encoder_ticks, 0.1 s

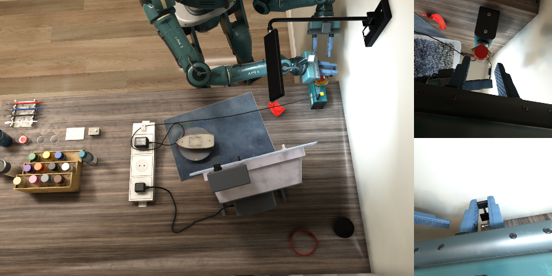R joints 63 -1 -87 74 23 -16 -138, 507 260 929, 41 87 -27, 90 -43 0, 17. L joints -3 1 30 132 46 -91 140, 418 277 898, 72 -39 -57, 47 88 0, 44. Torso joints 377. Base. Camera 894 -375 2039, -32 8 -94, 45 89 -7
2768,2040,1063,2894,2313,1866,475,17,2015,2054,2386,3547,2567,1018,3642,44,377,0,0,2048

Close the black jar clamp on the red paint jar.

2791,2087,1039,2968,2340,1818,484,0,2014,2054,2385,3548,2566,1018,3642,43,377,0,0,2048
